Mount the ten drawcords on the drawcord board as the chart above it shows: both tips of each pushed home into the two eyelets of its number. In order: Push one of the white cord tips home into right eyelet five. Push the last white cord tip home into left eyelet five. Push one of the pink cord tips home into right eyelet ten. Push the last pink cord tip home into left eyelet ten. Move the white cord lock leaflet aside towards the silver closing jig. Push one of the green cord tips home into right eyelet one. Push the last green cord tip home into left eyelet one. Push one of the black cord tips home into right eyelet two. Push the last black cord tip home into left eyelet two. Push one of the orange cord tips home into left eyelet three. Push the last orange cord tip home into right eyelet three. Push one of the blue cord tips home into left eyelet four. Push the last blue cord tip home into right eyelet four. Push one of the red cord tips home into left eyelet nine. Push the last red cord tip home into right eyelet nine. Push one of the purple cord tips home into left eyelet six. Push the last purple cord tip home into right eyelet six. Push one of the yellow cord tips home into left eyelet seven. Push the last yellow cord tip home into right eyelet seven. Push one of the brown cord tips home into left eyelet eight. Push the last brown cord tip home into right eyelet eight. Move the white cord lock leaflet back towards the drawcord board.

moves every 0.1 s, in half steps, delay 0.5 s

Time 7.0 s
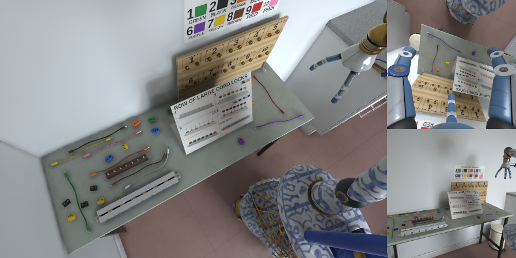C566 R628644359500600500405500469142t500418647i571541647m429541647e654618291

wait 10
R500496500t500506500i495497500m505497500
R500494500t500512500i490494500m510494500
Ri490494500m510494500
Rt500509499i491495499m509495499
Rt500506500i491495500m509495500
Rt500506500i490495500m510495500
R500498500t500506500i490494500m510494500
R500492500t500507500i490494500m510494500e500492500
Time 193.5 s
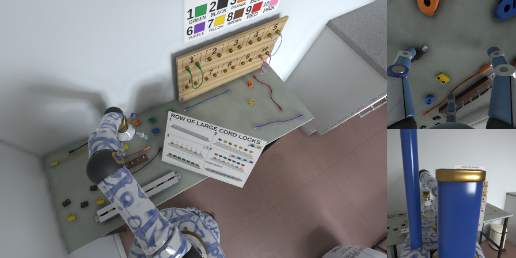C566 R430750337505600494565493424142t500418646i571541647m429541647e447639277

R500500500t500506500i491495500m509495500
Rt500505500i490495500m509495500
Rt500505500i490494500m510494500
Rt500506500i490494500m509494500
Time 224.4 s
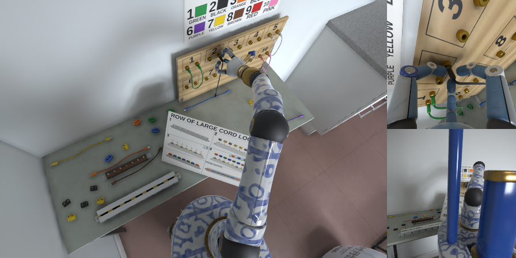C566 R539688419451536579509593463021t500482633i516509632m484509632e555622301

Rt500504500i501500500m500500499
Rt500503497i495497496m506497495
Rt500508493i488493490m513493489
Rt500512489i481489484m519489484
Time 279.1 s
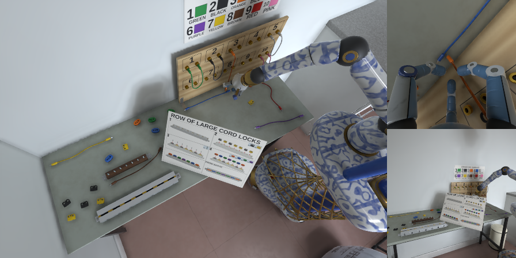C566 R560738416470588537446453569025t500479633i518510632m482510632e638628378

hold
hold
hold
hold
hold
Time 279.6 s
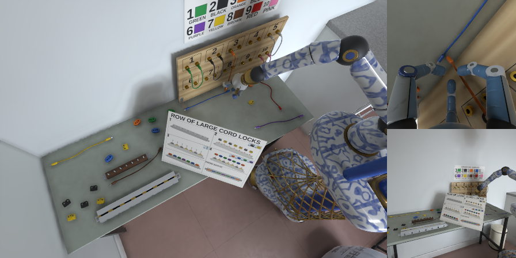C566 R560738417470588536446453570025t500479633i518510632m482510632e638628379

R496514503502500498500
R491528507
R488544512503500495500
R486550516505500495500
R488544516503500495500
R492532513
R495520509
R495512505
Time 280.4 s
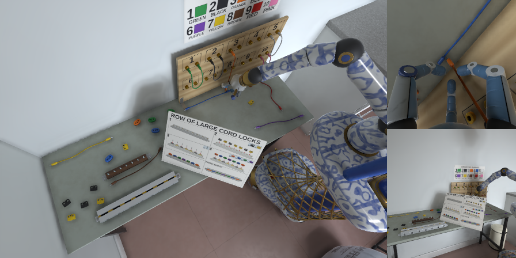C566 R558744418472589537445454569025t500479633i518510632m482510632e635634379

R496506503
R500502502
hold
hold
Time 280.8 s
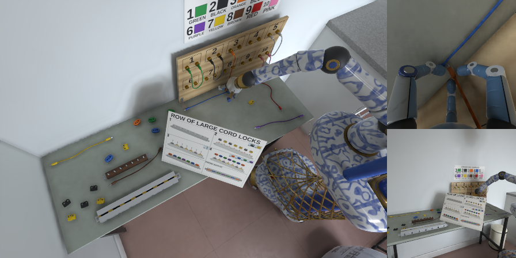C566 R556751421474589538444454569025t500479633i518510632m482510632e632642380

hold
Rt500505500i496498500m504498500
hold
Ri496497500m504497500
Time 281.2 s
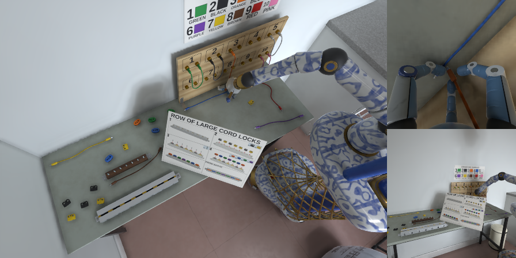C566 R556752421474589538444454569025t500479633i518510632m482510632e632643380

Rt500504500i496497500m504497500
Rt500504500i496497500m504497500
Rt500504500i496498500m504498500
Rt500504500i495498500m505498500
Rt500504500i500501500m500501500
Rt500500499i498499499m502499499
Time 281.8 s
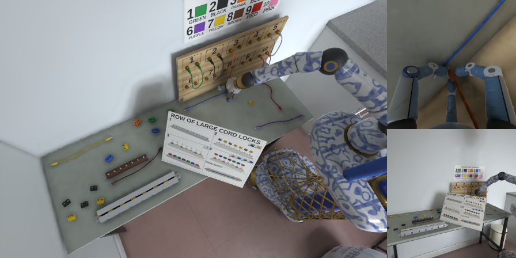C566 R556752421474589538444454569016t500484633i514508633m486508633e632643380

Rt500504496i491495493m509495493
Rt500509492i484491487m516491487
Rt500513490i481490483m519489483
Ri482491485m518491485
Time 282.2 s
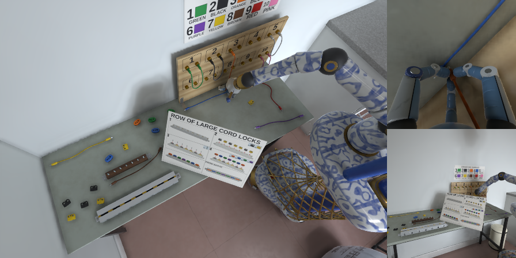C566 R556752421474589538444454569009t500489633i511506634m489506634e632643380

hold
hold
hold
R502498500i481492485
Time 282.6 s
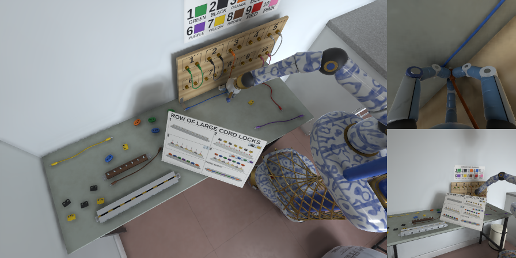C566 R556752421474589538444454569006t500490632i510504632m490505632e632643380

R508496497e505494505
R511496494
R513494492
R509496493
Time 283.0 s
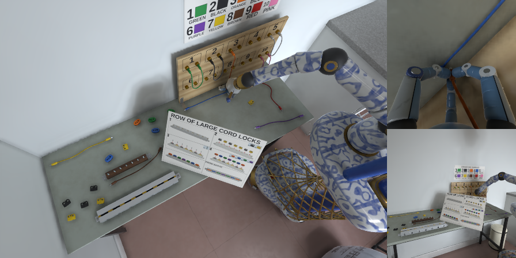C566 R556752421474589538444454569006t500490631i510504632m490505632e632643380

hold
hold
R500498500
hold
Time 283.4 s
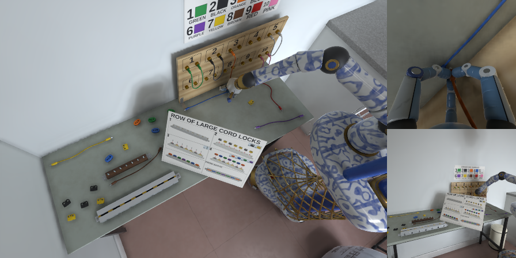C566 R558751420474588538444454569005t500491631i510504632m490505632e633640380

hold
R504496501503492495500
R510492501509480491500
R523484503516462484500
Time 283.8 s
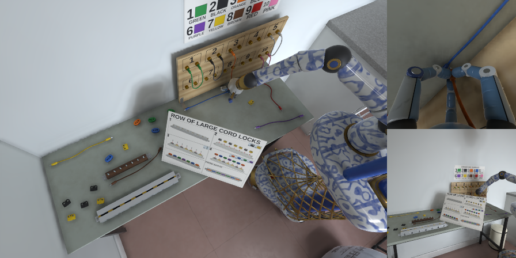C566 R559751420474589538444454569005t500491631i510504632m490505632e633640380

R531478504523444476500
R539472506530430467500
R543470504535422461500t500511492i480493484
R545468505536420458500
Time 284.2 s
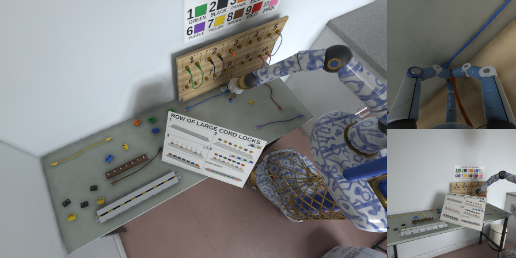C566 R560750420474588539438454563005t500491631i510504632m490505632e633639380

R545466505536422456500e518456487
R543462506538422456500e518456483
R537454507540424456500
R525434504548426457500
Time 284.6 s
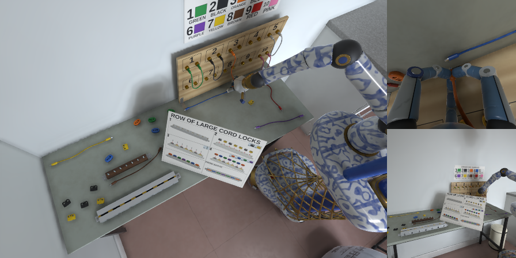C566 R567745421472585544409462516005t500491631i510504632m490505632e636629377

R513414504559430459500
R499396506567434460500
R489386506573438459500
R478388503578444456500
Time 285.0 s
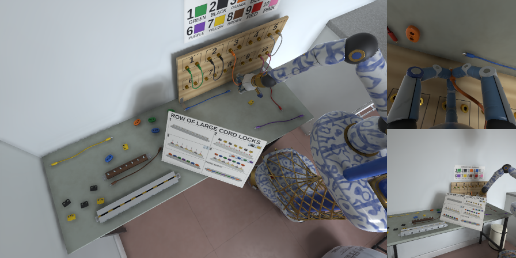C566 R576737423470581551411496455005t500491631i510505632m490505632e640619373

R472396500582452454500
R465412499582460452500
R464426499578470452500
R468440503567480462500
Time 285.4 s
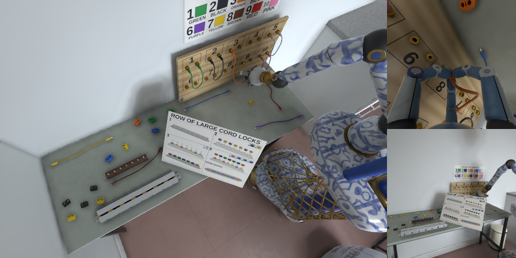C566 R577715424462563567449547428005t500491631i510505632m490505632e643608362

R477452509552488472500
R488466516532496485500
R495478519516498496500
R498490514
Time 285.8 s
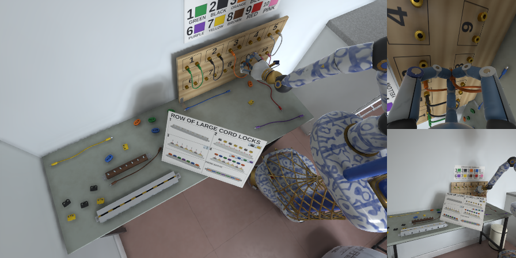C566 R570696425454534582494591459005t500491631i510505632m490505632e639607351

R497496510
hold
hold
hold
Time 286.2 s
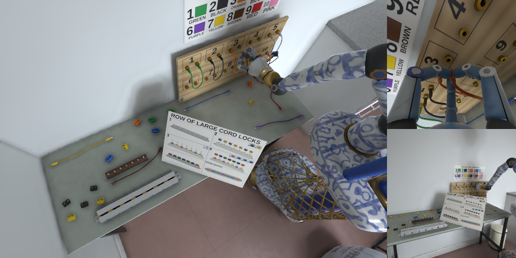C566 R566687428452519586510598484005t500491631i510505632m490505632e636609349

R501500504
R501502508
R499502510502498500500
R497500510
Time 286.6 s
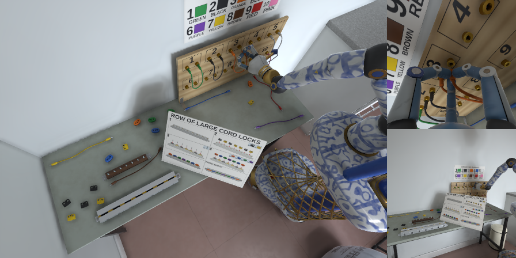C566 R566687429452518586509598484005t500491631i510505632m490505632e636609349

R496500511
R496500511
R496498511
R496500511
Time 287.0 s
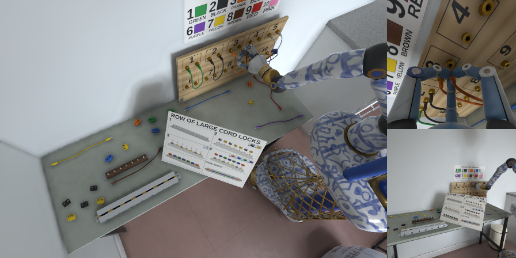C566 R566687431452518586509598485006t500491631i510505632m490505632e636610350

R494500513
R494500515
R492500517
R493500519
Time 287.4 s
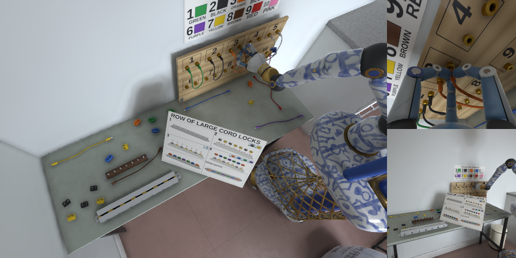C566 R565687433451517586509598485006t500490632i510505632m490506632e635610351

R493500519
R492502517
R494500515t500512491i481489484m519489484
hold
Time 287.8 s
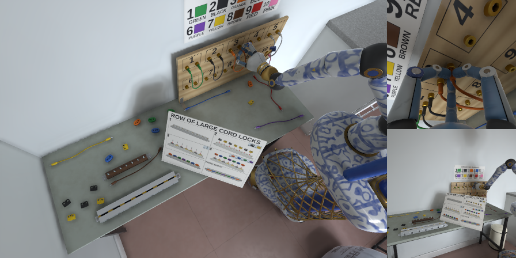C566 R564687434451517586509598485006t500491631i510505632m490506632e635611352

hold
Rt500510492i483490486m517490486
R496500513t500500498i494497494m506497494
R497500510t500487502i509505500m492505500
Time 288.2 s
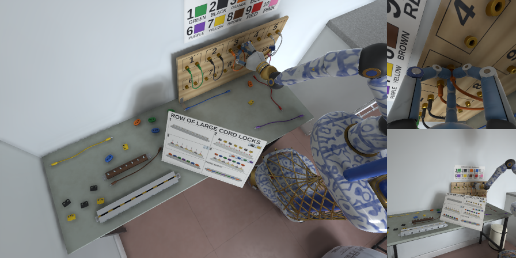C566 R564687435451517585509598485006t500491631i510506632m490506632e635612352

R499500506t500481502i515509501m486509501
R502498500t500480503i517511503m484510503
R503500492t500490501i511507502
R504500487i504503501m496502501
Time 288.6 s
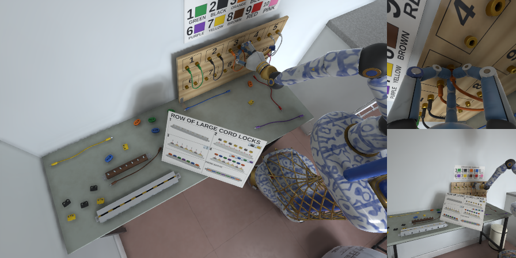C566 R564687435451517585509598485006t500490631i510505631m490506631e635612352

R508500485t500501500
R515498476i499499500
R520498469
R525494466498500500500
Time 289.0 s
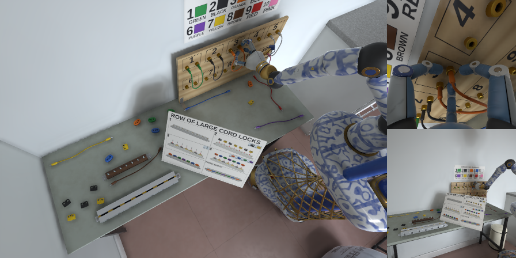C566 R564687435451517586509598485042t500470633i525514632m475514633e635611352

R530490467
R529488476e517478479
R522490485
R511494492500500498500
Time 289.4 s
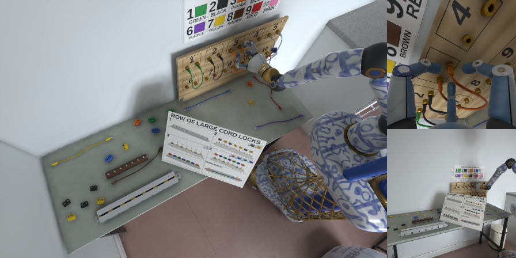C566 R567687430451517586509598485042t500471633i525514633m475514633e636609350

R506498499
hold
hold
hold
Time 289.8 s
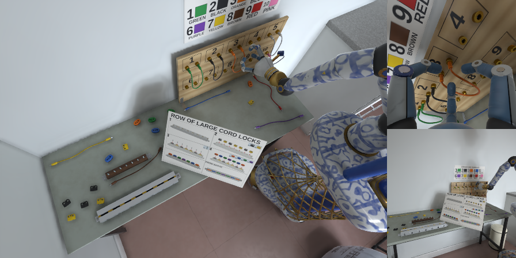C566 R572685425451518585509598484041t500471633i525514633m475514633e640605347

hold
hold
hold
hold
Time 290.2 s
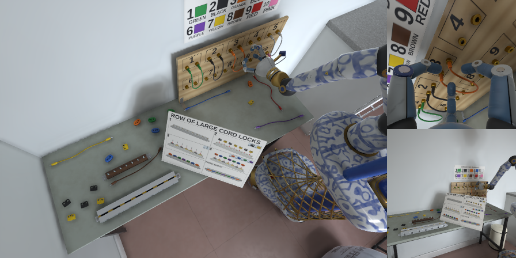C566 R573685425451519585510598484041t500471633i525514633m475514633e640604346

hold
hold
hold
hold
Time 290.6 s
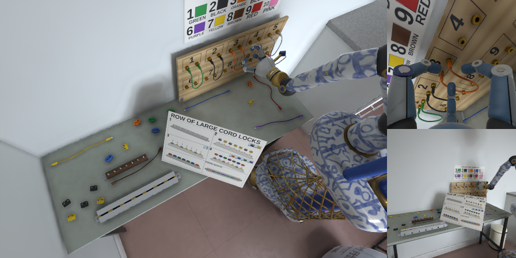C566 R573685425451519585510598484041t500471633i525514633m475514633e640604346

R501494490496500501500t500496501i504502501m497502501
R502488473490502499500t500493505i509505507m492505507
R507478448480502499500t500486513i510506512m487507514
R508470428471504496500t500484512i514509512m486508512
R509464410465506495500t500482508i516509508m484509507
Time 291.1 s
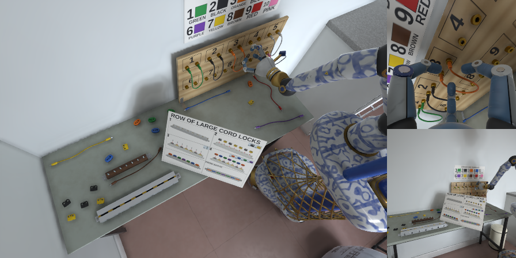C566 R573685425451519585510598484041t500471633i525514633m475514633e640604346

R508466404461506494500t500484502i517510503m485509502
R506486416458506490500t500483500i517510501m483510500
R499512439456506486500t500480500i517510500m483510500
R489546467455504482500t500479500i517509500m483510500
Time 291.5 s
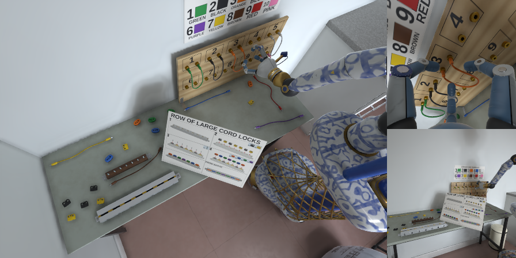C566 R574682417452527583510596474063t500461642i534519641m465520643e648597342

R485572492457502480500t500481500i515509500m485509500
R483590509457502480500t500489500
R482596517457502480500t500495500
R483598519459500480500i501500500
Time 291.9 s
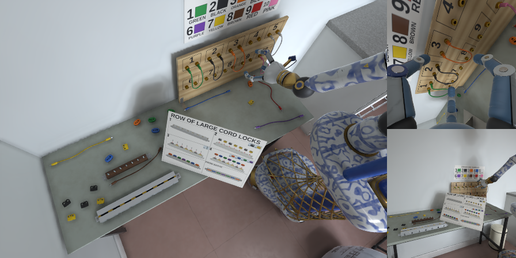C566 R576678399458552575513585449106t500440647i553531647m447531647e660589336

R483600521458500478500
R483600521456502478500
R483600521457502480500
R485600518459502480500
